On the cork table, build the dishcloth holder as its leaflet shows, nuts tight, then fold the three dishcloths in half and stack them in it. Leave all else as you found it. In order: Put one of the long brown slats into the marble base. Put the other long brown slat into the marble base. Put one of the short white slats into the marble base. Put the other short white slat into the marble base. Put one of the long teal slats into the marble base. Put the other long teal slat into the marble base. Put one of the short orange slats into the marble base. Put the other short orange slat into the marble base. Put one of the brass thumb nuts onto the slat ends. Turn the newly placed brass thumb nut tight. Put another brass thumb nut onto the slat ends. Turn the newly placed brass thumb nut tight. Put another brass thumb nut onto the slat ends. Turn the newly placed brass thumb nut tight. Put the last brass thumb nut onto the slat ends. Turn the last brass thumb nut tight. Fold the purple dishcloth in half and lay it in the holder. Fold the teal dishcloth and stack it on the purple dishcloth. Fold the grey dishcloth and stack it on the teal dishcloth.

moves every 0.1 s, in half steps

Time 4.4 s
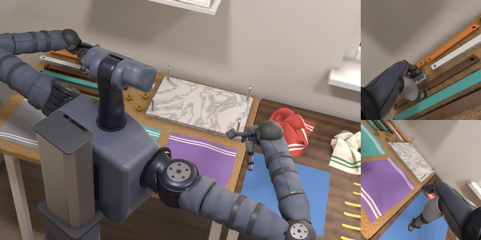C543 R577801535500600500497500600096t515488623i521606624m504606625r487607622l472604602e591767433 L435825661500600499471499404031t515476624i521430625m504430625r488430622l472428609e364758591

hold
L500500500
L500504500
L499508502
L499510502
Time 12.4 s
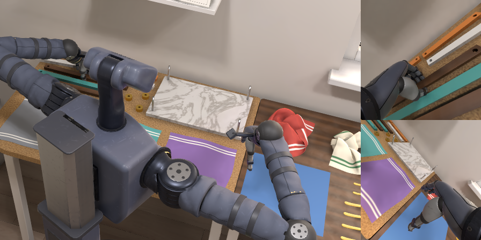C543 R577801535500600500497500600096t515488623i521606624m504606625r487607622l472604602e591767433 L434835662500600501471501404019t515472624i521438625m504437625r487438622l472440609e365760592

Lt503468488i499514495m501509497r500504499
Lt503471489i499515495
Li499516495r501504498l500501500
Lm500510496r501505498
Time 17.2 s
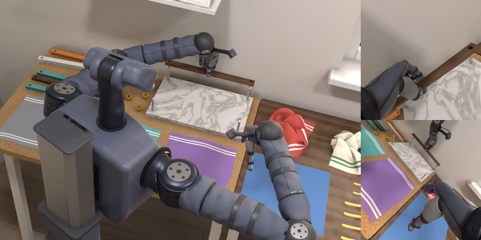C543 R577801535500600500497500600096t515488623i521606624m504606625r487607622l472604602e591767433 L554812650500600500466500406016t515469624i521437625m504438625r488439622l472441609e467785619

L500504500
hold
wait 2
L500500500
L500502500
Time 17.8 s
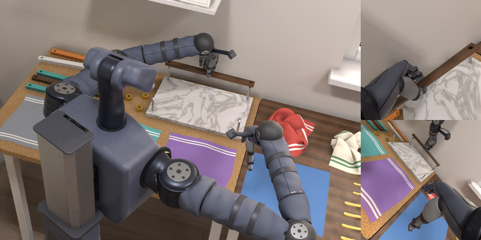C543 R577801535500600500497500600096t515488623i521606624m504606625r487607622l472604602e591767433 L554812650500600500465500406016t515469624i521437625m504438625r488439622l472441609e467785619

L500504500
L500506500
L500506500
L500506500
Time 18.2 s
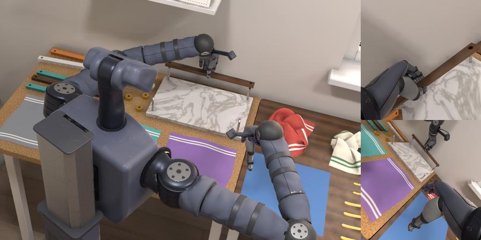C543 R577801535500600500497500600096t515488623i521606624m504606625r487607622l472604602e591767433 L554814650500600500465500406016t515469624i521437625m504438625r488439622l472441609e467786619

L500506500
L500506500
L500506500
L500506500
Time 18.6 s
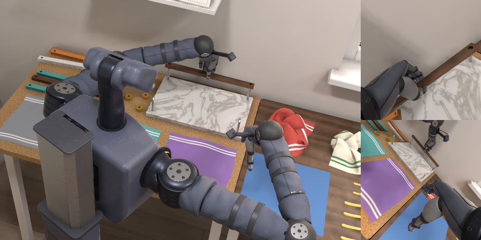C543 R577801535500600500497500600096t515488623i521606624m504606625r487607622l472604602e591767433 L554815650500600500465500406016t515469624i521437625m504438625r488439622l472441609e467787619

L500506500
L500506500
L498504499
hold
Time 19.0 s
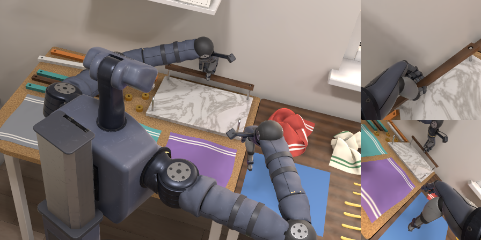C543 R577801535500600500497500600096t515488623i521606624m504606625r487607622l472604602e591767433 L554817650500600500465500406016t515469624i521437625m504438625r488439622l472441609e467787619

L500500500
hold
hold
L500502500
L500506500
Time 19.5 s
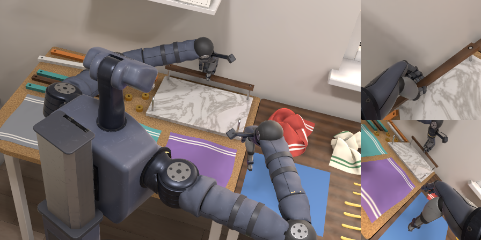C543 R577801535500600500497500600096t515488623i521606624m504606625r487607622l472604602e591767433 L554817650500600500465500406016t515469624i521437625m504438625r488439622l472441609e467788619

L498510499
L498510499
L499510502
L500512500
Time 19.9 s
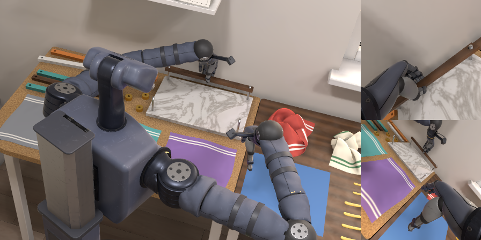C543 R577801535500600500497500600096t515488623i521606624m504606625r487607622l472604602e591767433 L554819650500600500465500406016t515469624i521437625m504438625r488439622l472441609e466789619

L500512500t499473489r500506498
L500510500
L500510500
L498510499
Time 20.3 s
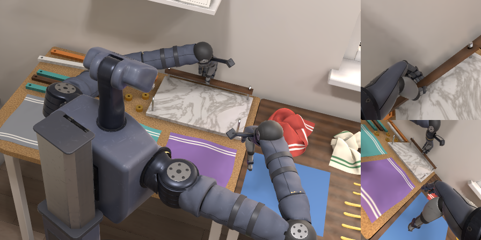C543 R577801535500600500497500600096t515488623i521606624m504606625r487607622l472604602e591767433 L554822650500600500465500406016t515469624i520437625m504438625r487439622l472441609e466790618

L498510499
L500510500500500497500
L500510500e495498503
L500510500500500500500e496498502
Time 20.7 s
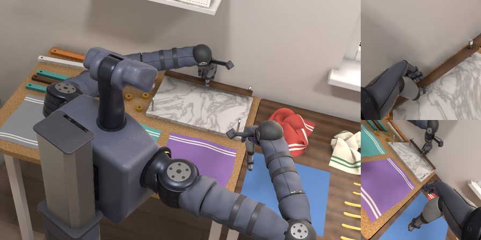C543 R577801535500600500497500600096t515488623i521606624m504606625r487607622l472604602e591767433 L554824650501600500465501406016t515469624i520437625m504438625r487439622l472441609e465791619

L500510500
L500512500
L500510500
L498510499
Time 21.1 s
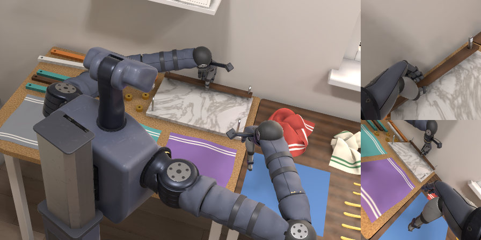C543 R577801535500600500497500600096t515488623i521606624m504606625r487607622l472604602e591767433 L554827650500600500465500406016t515469624i520438625m504438625r487439622l472441609e465792618

L498510499
L499510502
L500510500
L500508500
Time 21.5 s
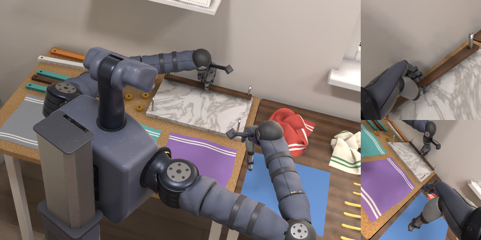C543 R577801535500600500497500600096t515488623i521606624m504606625r487607622l472604602e591767433 L554829650500600500465500406016t515469624i520438625m504438625r487439622l472441609e465793618

L500506500
L500504500
L500504500
L500504500
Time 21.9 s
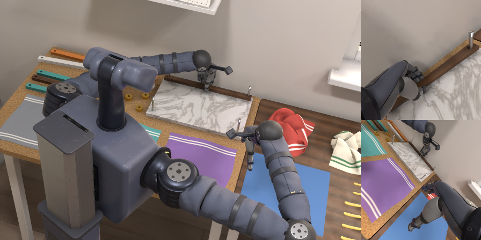C543 R577801535500600500497500600096t515488623i521606624m504606625r487607622l472604602e591767433 L554831650500600500465500406016t515469624i520438625m504438625r487439622l472441609e465794618

L498504499
L498502499
L500502500
hold
hold
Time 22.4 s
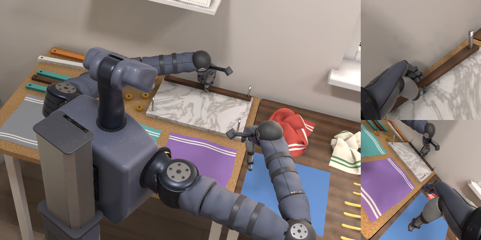C543 R577801535500600500497500600096t515488623i521606624m504606625r487607622l472604602e591767433 L554831650501600500465501406016t515469624i520438625m504438625r487439622l472441609e465794618

Lt499486496i500508498m500505498r501503499
Lt500499500i500500501m500501500r500500501
Lt500501500i500498500m500498500r500498500l500498500
Lt500502500i500497500m500497500r500497500l500497500
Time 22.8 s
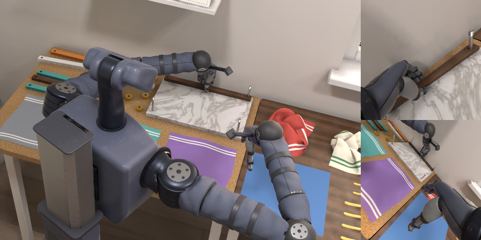C543 R577801535500600500497500600096t515488623i521606624m504606625r487607622l472604602e591767433 L554831650501600500465501406020t515471624i521436626m504437626r487438622l472440609e465794618

Lt500503499i500496499m500496499r500496499l500495500
Lt500503500i500496500m500496500r500496500l500496500
Lt500504500i500496500
hold
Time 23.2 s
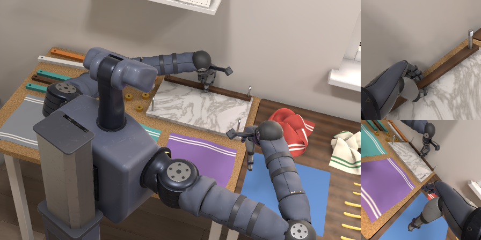C543 R577801535500600500497500600096t515488623i521606624m504606625r487607622l472604602e591767433 L554831650500600500465500406026t515474624i521432625m504433625r487434622l472436609e465794618

Li500497500
Li500501500
Lt499502500
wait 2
L500488500
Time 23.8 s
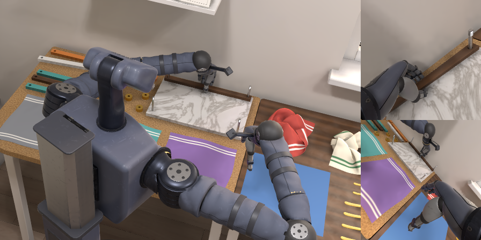C543 R577801535500600500497500600096t515488623i521606624m504606625r487607622l472604602e591767433 L554831650500600500465500406028t514476624i521433625m504433625r487434622l472436609e465794618

L497472500t501498500i500502500r500498499l501494500
L496454499t501492499i500504499m500502499
L487444500t501487498i500506499m501503499
L464446500t500500501i500498500m500499500
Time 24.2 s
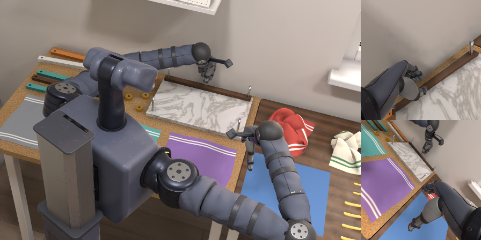C543 R577801535500600500497500600096t515488623i521606624m504606625r487607622l472604602e591767433 L552821650501600500465501406016t515467623i521437625m504435625r487432621l473430609e464791619

L437456499
L422464499m500498501e429492525
L416468500e423492523
L414472496e421494519
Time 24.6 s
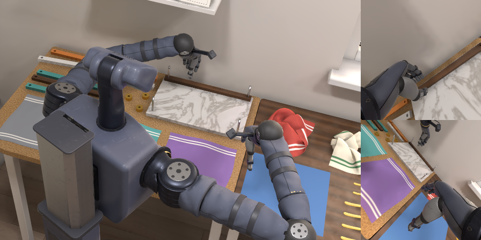C543 R577801535500600500497500600096t515488623i521606624m504606625r487607622l472604602e591766433 L535813649501600501465501406026t515473625i521432625m504432626r487432621l473430609e450789624

L414478496
L413486497
L408496496497498500500
L408502496
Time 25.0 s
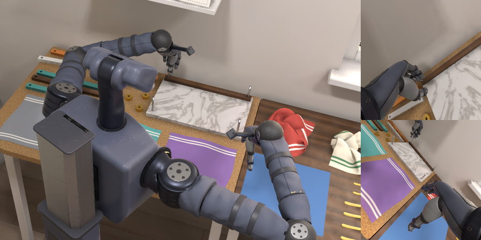C543 R577801535500600500497500600096t515488623i521606624m504606625r487607622l472604602e591767433 L515810648501600500466501406026t515474625i521432625m504432626r487432621l473430609e432789626

L410504495499498502500
L410506495
L410504495500498500500
L410504495
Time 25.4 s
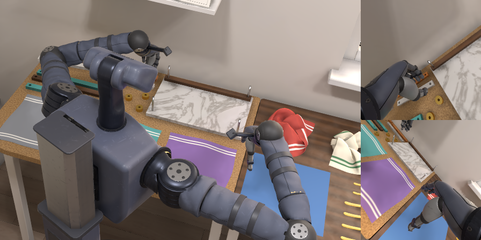C543 R577801535500600500497500600096t515488623i521606624m504606625r487607622l472604602e591767433 L496811647501600501467501406026t515474625i521432625m504432626r487432621l473430609e412788623

L410504495499498502500
L411504496499498502500e408464468
L411504496499498502500
L410502495
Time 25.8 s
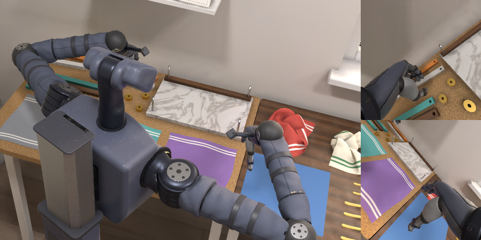C543 R577801535500600500497500600096t515488623i521606624m504606625r487607622l472604602e591767433 L476812645500600500468500405026t515474625i521432625m504432626r487432621l473430609e391781616

L410502495500498500500
L410504495
L410504495499498502500
L411502496497496500500
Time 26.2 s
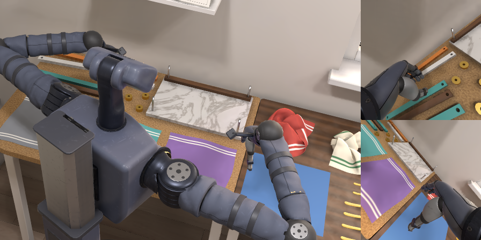C543 R577801535500600500497500600096t515488623i521606624m504606625r487607622l472604602e591767433 L456813644500600500470500405026t515474625i521432625m504432626r487432621l473430609e371767601

L411506496
L410512497
L414520498e465442421
L418530501
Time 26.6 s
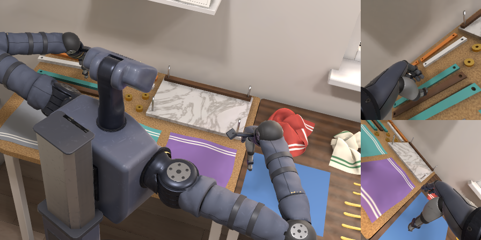C543 R577801535500600500497500600096t515488623i521606624m504606625r487607622l472604602e591767433 L437817643501600499470500405026t515474625i521432625m504432626r487432621l473430609e361751583

L423540503
L439544503
L458544502
L476538501
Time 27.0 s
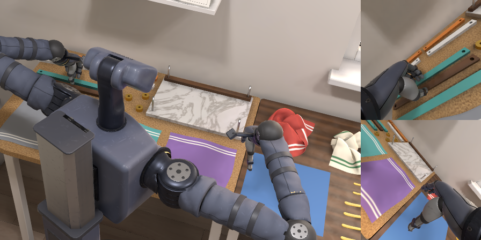C543 R577801535500600500497500600096t515488623i521606624m504606625r487607622l472604602e591767433 L425826644501600499470499405026t515474625i521432625m504432626r487432621l473430609e359746575

L492530501
L500518500
hold
hold
hold
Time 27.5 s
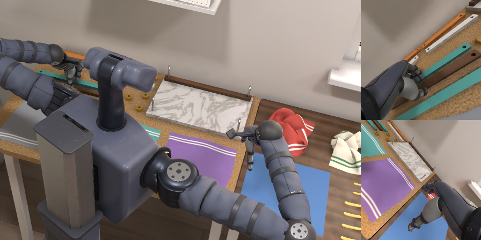C543 R577801535500600500497500600096t515488623i521606624m504606625r487607622l472604602e591767433 L424829644500600499470499404026t515474625i521432625m504432626r487432621l473430609e359747576

L500502500502498501500
L500506500
L498510499
L498512499
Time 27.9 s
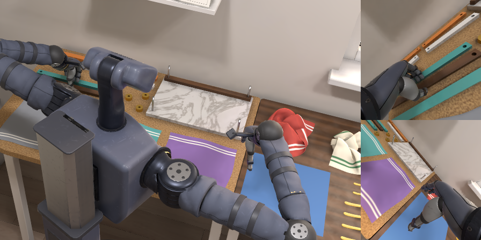C543 R577801535500600500497500600096t515488623i521606624m504606625r487607622l472604602e591767433 L424831643500600500471500404026t515474625i521432625m504432626r487432621l473430609e359747576

L500510500
L500510500
L500508500
L500508500
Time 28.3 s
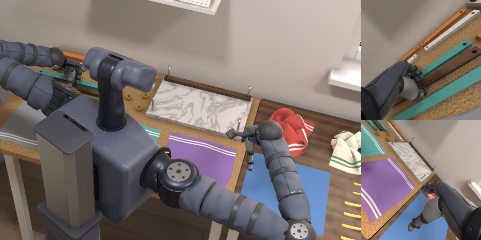C543 R577801535500600500497500600096t515488623i521606624m504606625r487607622l472604602e591767433 L424833644500600500471500404026t515474625i521432625m504432626r487432621l473430609e359748577

L500506500
L500506500m500499500
L500506500i501500500
L500506500
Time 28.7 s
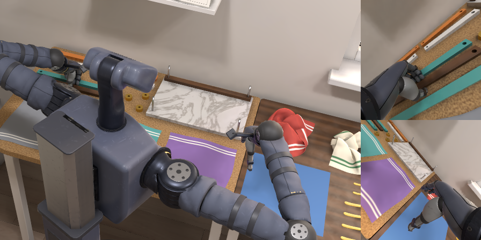C543 R577801535500600500497500600096t515488623i521606624m504606625r487607622l472604602e591767433 L424833643500600500471500404025t515474625i521433625m504434625r487432621l473430609e359748577

hold
Li500499501m500497501
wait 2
Li500492500m500492500r501489501
Li499491501m501492500r501488501
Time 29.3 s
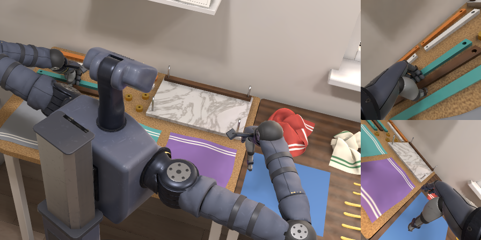C543 R577801535500600500497500600096t515488623i521606624m504606625r487607622l472604602e591767433 L424834643500600501471500404026t515474625i521432626m504433625r487430621l473430609e359749577

Li499491501m501492500r501489501
Li500490500m501491500r500488500
L500502500i501492499m500491500r500488500
Li501492499m499490500r500488500
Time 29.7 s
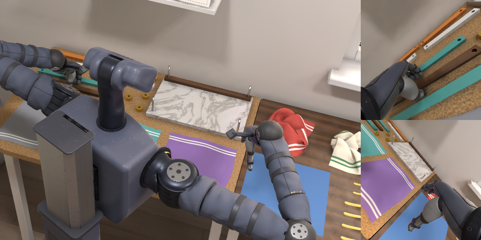C543 R577801535500600500497500600096t515488623i521606624m504606625r487607622l472604602e591767433 L424834643500600500471500404039t515474625i521419626m505421624r488415622l473430609e359749577

Li501493499m499490500r500488499
Lm499494500r499490498
Li500497500m500497500r499495498
Lr499503499
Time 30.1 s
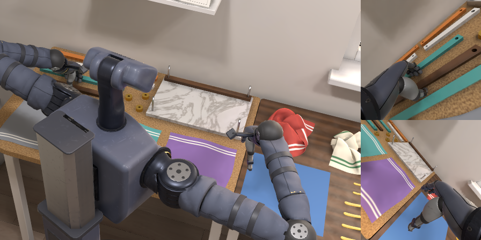C543 R577801535500600500497500600096t515488623i521606624m504606625r487607622l472604602e591767433 L424834643500600500471500404046t515474625i522413625m504412625r487404621l473430609e359749578

Lr500508501
hold
Li500504500m500504501r501506501
Li500512500m500512501r500511500
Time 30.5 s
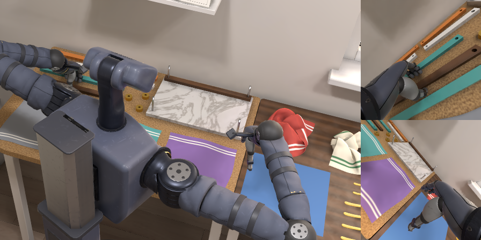C543 R577801535500600500497500600096t515488623i521606624m504606625r487607622l472604602e591767433 L424834644500600500471500404046t515474625i521413625m504413625r487411621l473430609e359749578

Lr500512500
Li500512500m500512500r500512500
Li500505500m500505500r500508500l500495500
L502500501t501492498i499503499m500501499r500506500l500497500
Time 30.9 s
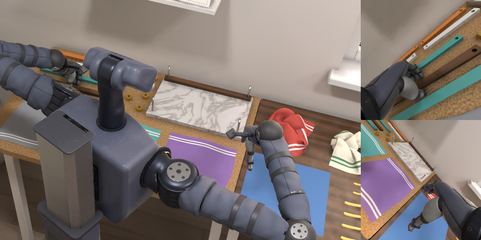C543 R577801535500600500497500600096t515488623i521606624m504606625r487607622l472604602e591767433 L424834643500600500471500404032t515474625i521427626m504427625r487425622l473429609e359749578

L500502503t500500499i500503500m500503500r500503500l500501500
Lt500501500i500505500m500505500r500505500
L500504500i500504500m500504500
L500504500t500499500i500501500m499500500
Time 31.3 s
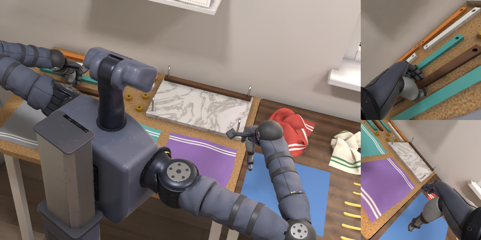C543 R577801535500600500497500600096t515488623i521606624m504606625r487607622l472604602e591767433 L424835644500600500471500404027t515473624i521431625m504430625r487431621l473430609e359749578

L500504500t501487497i500506499m500502499
L500504500t500501500i500501500m500502500
L500504500t500496499i500503500r500503500l500503500
Lt499507501i500499500r500500501l499500500
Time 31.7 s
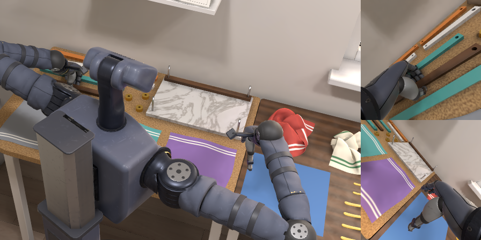C543 R577801535500600500497500600096t515488623i521606624m504606625r487607622l472604602e591767433 L424836644500600500471500404022t515470624i521433625m504432625r487432621l473430609e360749578

Lt500505501r500499500l500499500
Lr500499500
Li500499501
Lt500499501i500502501m500504500r500505500l500505500
Lt500497500i500504500
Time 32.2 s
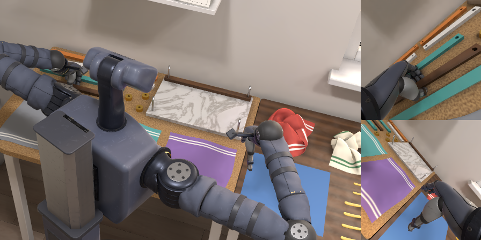C543 R577801535500600500497500600096t515488623i521606624m504606625r487607622l472604602e591767433 L424835644500600500471500404023t515472624i521433626m504434625r487434622l472432609e360749578

Lt500496500i500506500m500505500r500505500l500505500
Lt500495500i500507500m500505500r500506500l500505500
Lt500499500m499500500r500501500l500505500
Li500508499m500499500l500505500
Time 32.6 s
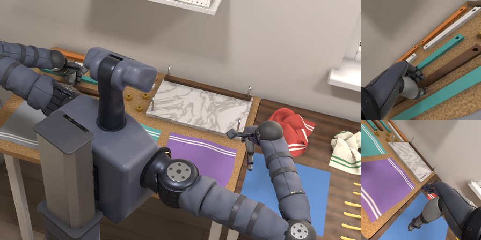C543 R577801535500600500497500600096t515488623i521606624m504606625r487607622l472604602e591767433 L424835644500600500471500404020t515472625i521436627m504436626r487437622l472438609e359749578

Li500510499l500506500
Ll500506500
Lt501491498i499507497m500502499r500502499l500502500
Lt502478493i499513495m500506498r500503499
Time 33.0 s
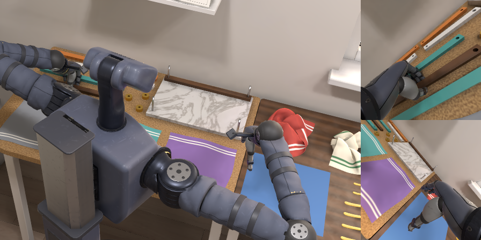C543 R577801535500600500497500600096t515488623i521606624m504606625r487607622l472604602e591767433 L424835644500600501471501404019t515471625i521438627m504437625r487437622l472444609e359749578

Lt503468488i499518492m500508497r501504499
Lt503468487i499521492m500508497r501504499
Lr501504499
Lr500505498
Lm501508497
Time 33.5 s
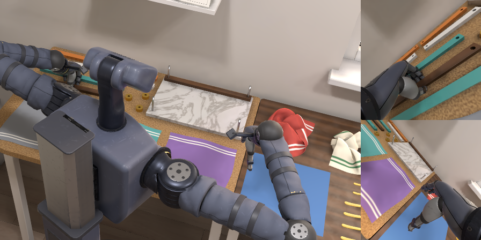C543 R577801535500600500497500600096t515488623i521606624m504606625r487607622l472604602e591767433 L424835644500600501471501404016t516469624i522438627m504437625r488438622l472443609e359749578

hold
hold
L501492498
L501476498
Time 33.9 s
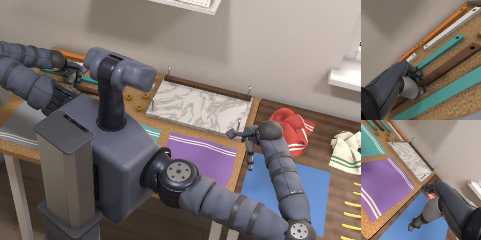C543 R577801535500600500497500600096t515488623i521606624m504606625r487607622l472604602e591767433 L424835644500600500471500404016t516469624i522438627m505438625r487438621l472443609e359749578

L501456498
L502442497
L515436494
L530438491500502500500
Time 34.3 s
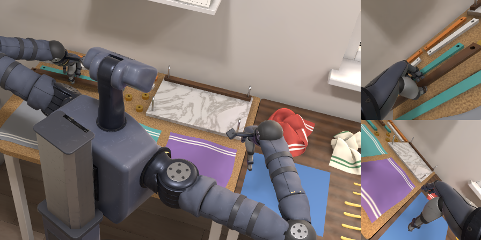C543 R577801535500600500497500600096t515488623i521606624m504606625r487607622l472604602e591767433 L426823643500600500471500404016t516469624i522438627m505438625r487438621l472443609e359745574

L548446485500504500500e501510508
L563454479500506500500
L570458476498506499500
L571462475497504500500
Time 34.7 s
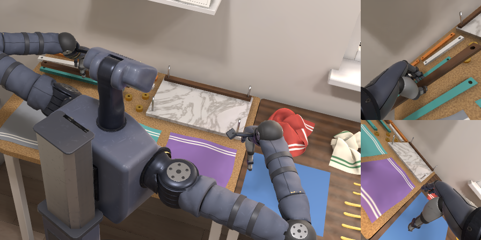C543 R577801535500600500497500600096t515488623i521606624m504606625r487607622l472604602e591767433 L438813639500600500468500405016t516469624i522438627m505438625r487438621l472443609e360748579

L571468475499504502500
L572476473
L575486473
L579496471
